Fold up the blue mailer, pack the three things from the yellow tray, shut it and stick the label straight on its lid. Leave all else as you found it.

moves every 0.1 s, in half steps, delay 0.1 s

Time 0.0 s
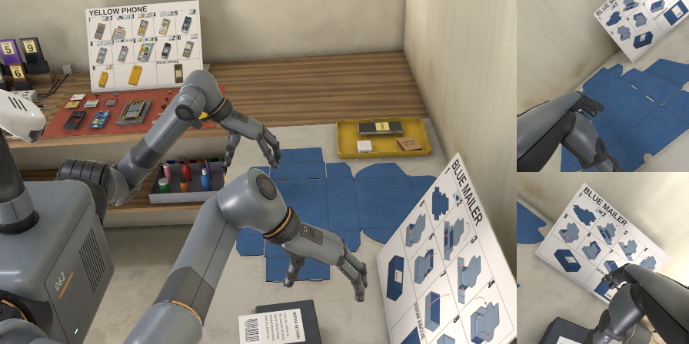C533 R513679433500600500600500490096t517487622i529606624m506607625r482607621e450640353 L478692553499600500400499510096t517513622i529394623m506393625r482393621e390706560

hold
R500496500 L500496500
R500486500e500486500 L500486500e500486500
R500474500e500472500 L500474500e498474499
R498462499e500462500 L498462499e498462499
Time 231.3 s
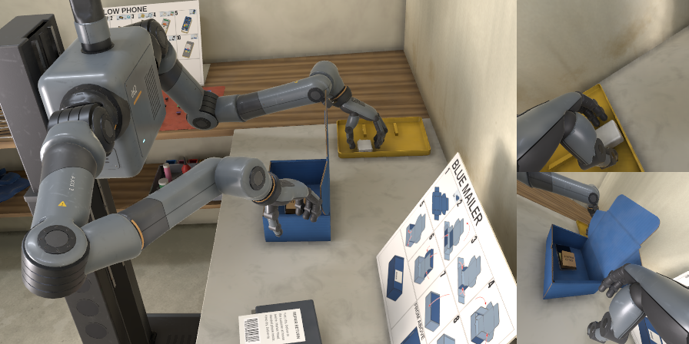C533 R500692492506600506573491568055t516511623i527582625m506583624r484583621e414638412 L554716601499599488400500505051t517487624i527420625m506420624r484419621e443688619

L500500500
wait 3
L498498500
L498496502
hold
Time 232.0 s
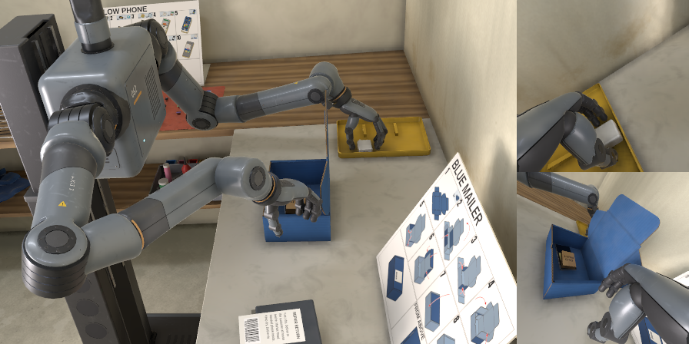C533 R500692492506600506573491568055t516511623i527582625m506583624r484583621e414638412 L554716601499599488400500505051t517487624i527420625m506420624r484419621e443688619

L500500500
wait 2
Lt500496500i500505500m500505500r500505500
hold
Lt500495500i500505500m500505500r500505500
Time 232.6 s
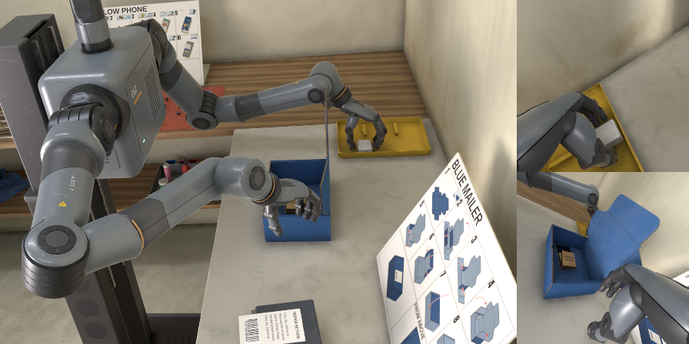C533 R500692492506600506573491568055t516511623i527582625m506583624r484583621e414638412 L554716601499599488400500505045t517485624i526424625m506423624r485423621e443688619

Lt500495500i500505500m500505500r500505500
Li500505500m500505500r500505500
Lt500495500i500505500m500505500r500504500
Lt500500499i500505500m500505500r500504500
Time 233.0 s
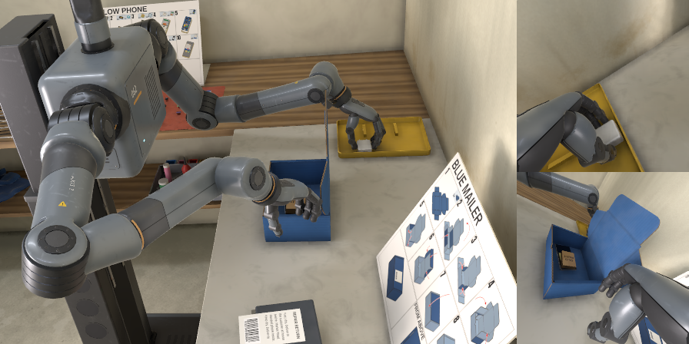C533 R500692492506600506573491568055t516511623i527582625m506583624r484583621e414638412 L554716601499599488400500505036t517481624i526428625m506428625r485428621e443688619

Lt500496499i500501500m500500499r501505500
Lt501491498i500502499m500500499
Lt501486498i500504499m500501499
Lt501488499r500501500
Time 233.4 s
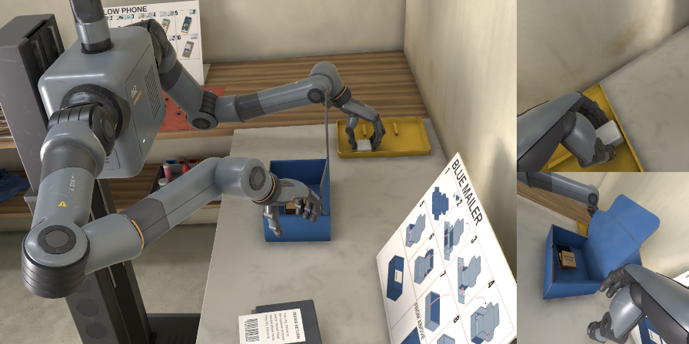C533 R500692492506600506573491568055t516511623i527582625m506583624r484583621e414638412 L554716601499599488400500505035t517480623i526429625m506429624r486432621e443688619

Lt500493499i500504499
hold
hold
hold
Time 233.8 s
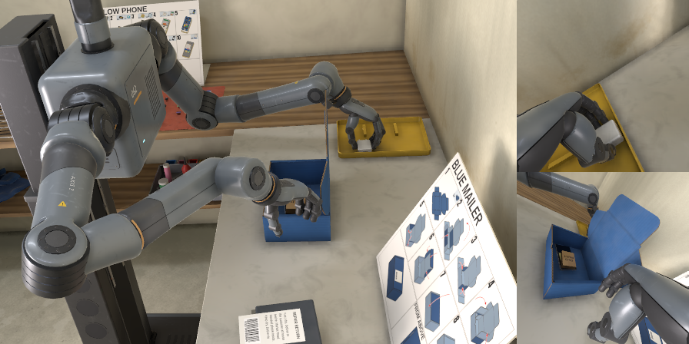C533 R500692492506600506573491568055t516511623i527582625m506583624r484583621e414638412 L554716601499599488400500505035t517480624i526429625m506429624r485431621e443688619

hold
L500490500
L500472500
L500446500
L498422500
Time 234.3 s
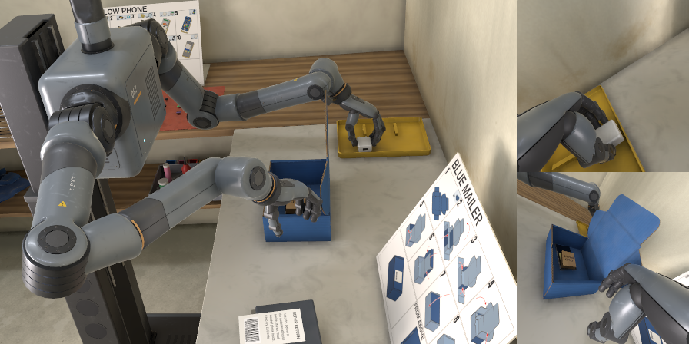C533 R500692492506600506573491568055t516511623i527582625m506583624r484583621e414638412 L554712601499599488400500505035t517480624i526429624m506429624r485431621e444688620

L498430500
L500466500
L500492500
hold
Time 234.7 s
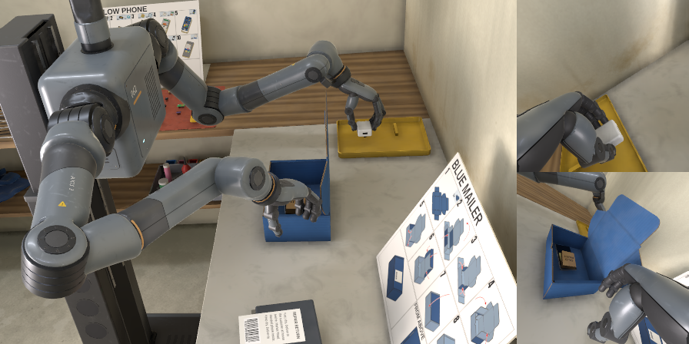C533 R500692492506600506573491568055t516511623i527582625m506583624r484583621e414638412 L554701601500599488400500505035t517480624i526429624m506429624r485431621e447686621

hold
L500500500
L494496500
L462482503500502500500
L428468507
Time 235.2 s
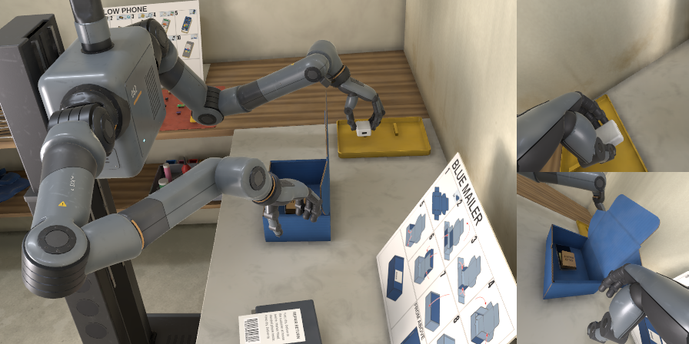C533 R500692492506600506573491568055t516511623i527582625m506582624r484583621e414638412 L552700601499599488400500505035t517480624i526429624m506429624r485431621e447686621

L410464505500502500500
L406470499t501491499r500503499
L405482489t501490498i500505499
L404494481500502502500
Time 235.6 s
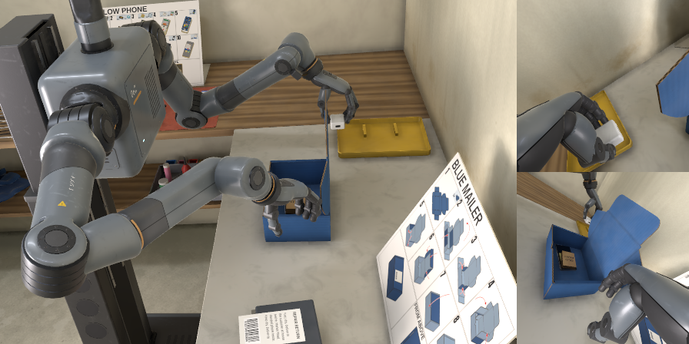C533 R500692492506600506573491568055t516511623i527582625m506582624r484583621e414638412 L534693602500599488400501506034t517480624i526429624m506429624r486432621e434689624

L404500477
L406500473498502500500
L422498452498504500500
L442500428
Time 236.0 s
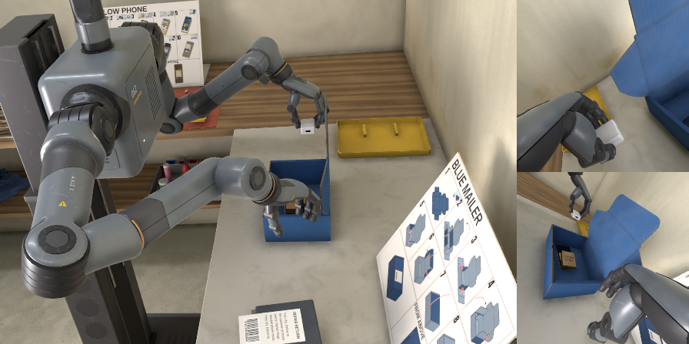C533 R500692492506600506573491568055t516511623i527582625m506583624r484583621e414638412 L512693594500599488400501508034t517479623i526429624m506429624r486432621e414692623

L458500419e482508475
L464500424e484526417
L474500422e493526406
L489498411e519512454
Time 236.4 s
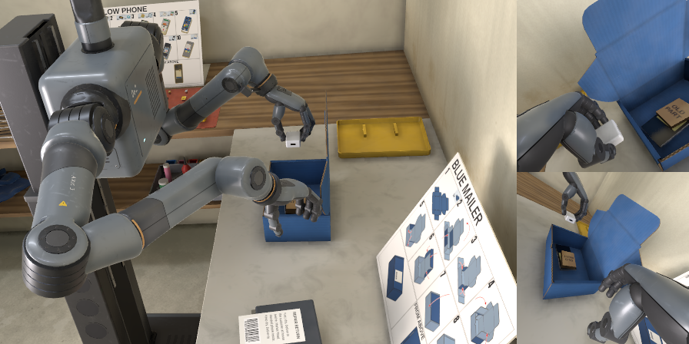C533 R500692492506600506573492568055t516511623i527582625m506583624r484583621e414638412 L504693579499599488400500508034t517479623i526429624m506429624r486432621e410695614

L499500404e539504483
L503502404498502502500e542506475
L503500402e553502482
L502500400e557498488
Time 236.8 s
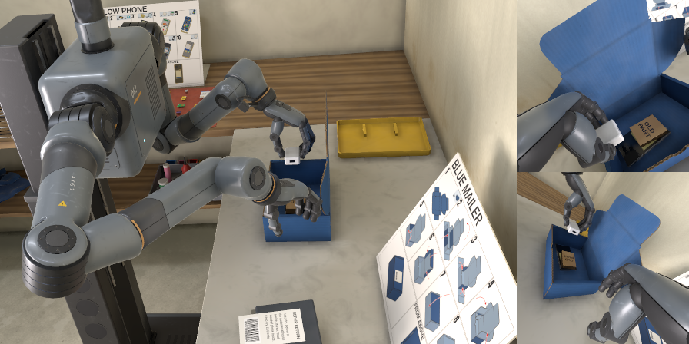C533 R500692492506600506573492568055t516511623i527582625m506583624r484583621e414638412 L504693558499599488400500509034t517479623i526429624m506429624r486432621e416697606

L500520418e533498487
L498548446
L498560472
L499556490t499490499
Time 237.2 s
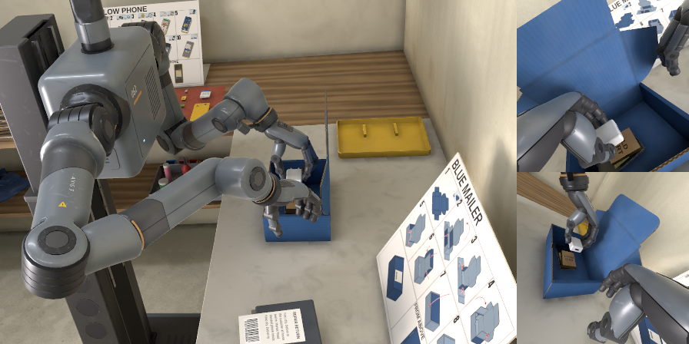C533 R500692492506600506573491568055t516511623i527582625m506583624r484583621e414638412 L504700543499599488400500509034t517479623i526429624m506429624r486432621e423697604

L500546500
L500536500t499494499i500503499m500501500r500502499
L500522500
Lt500493499
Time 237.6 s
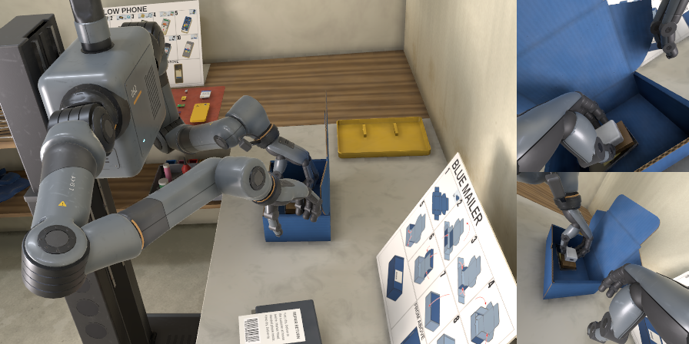C533 R500692492506600506573491568055t516511623i527582625m506583624r484583621e414638412 L504709542499599488400500509035t516480624i526429624m506429624r485432621e418697606

Li500503500r500501500
hold
L500500500
Lt500497500i500502500m500501500r500501500
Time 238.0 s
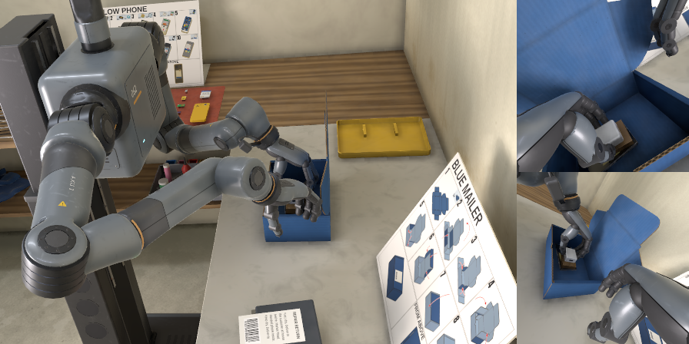C533 R500692492506600506573491568055t516511623i527582625m506583624r484583621e414638412 L504710542499599488400500509035t516480624i526429625m506428624r485431621e418697606

Lt500501500i500500499m500500499
Lt500501500i500499500m500499500r500499500
Lt500501500i500498500m500498500r500498500
Lt500502500i500497500m500497500r500497500
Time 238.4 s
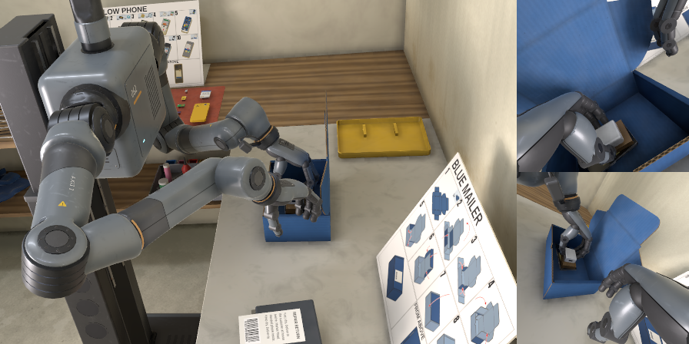C533 R500692492506600506573491568055t516511623i527582625m506583624r484583621e414638412 L504710542499599488400500509037t516482624i526428624m506428624r485430621e418697606

Lt500503500i500496500m500496500r500497500
Lr499494500
hold
Lt501500500i500499500m500499500
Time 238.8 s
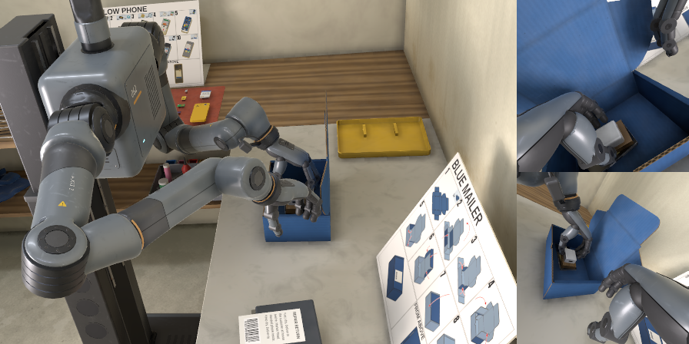C533 R500692492506600506573491568055t516511623i527582625m506583624r484583621e414638412 L504710542499599488400500509044t516484624i526424625m506424624r485425621e418697606

hold
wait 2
L500486500
L500462502
L500436500e535500491
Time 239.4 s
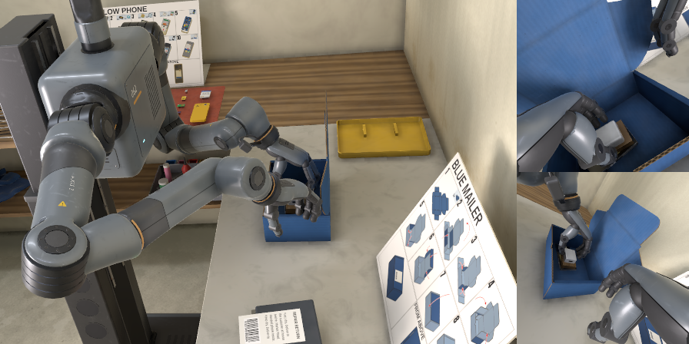C533 R500692492506600506573491568055t516511623i527582625m506583624r484583621e414638412 L504708542499599488400500509044t517484624i526424625m506423624r485423621e419697605

L498416500e558496498
L498432500e556494502
L500468500e530496504
hold
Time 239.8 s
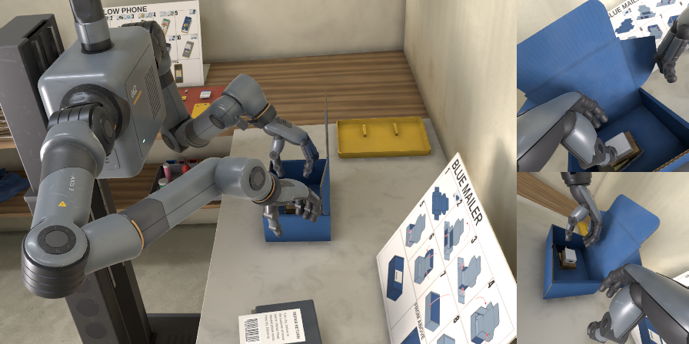C533 R500692492506600506573491568055t516511623i527582625m506583624r484583621e414638412 L504694542499599488400500509044t517484624i526424625m506423624r485423621e428696605

hold
hold
R500494500e500496500 L500494500e498494500
R500480500e500482500 L500480500e498480500
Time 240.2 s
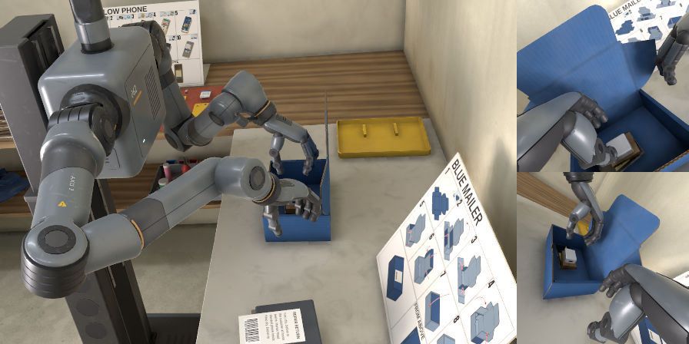C533 R500692492506600506573491568055t516511623i527582625m506582624r484583621e414638412 L504693542499599488400500509044t517484624i526424625m506423624r485423621e429696605

R500464500e500464500 L500464500e500464500
R500456500e500456500 L500456502e500458500
R500456500e500456500 L500456502e500456500
R500466500e500464500 L500466500e498462502
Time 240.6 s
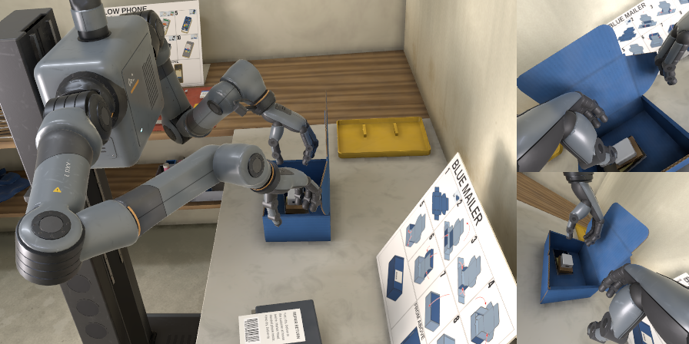C533 R500683492506600506573491568055t516511623i527582625m506583624r484583621e414629412 L504684543499599488400500509044t517484624i526424625m506423624r485423621e429687605

R500482500 L500484500e498478502
hold
L500500500
hold
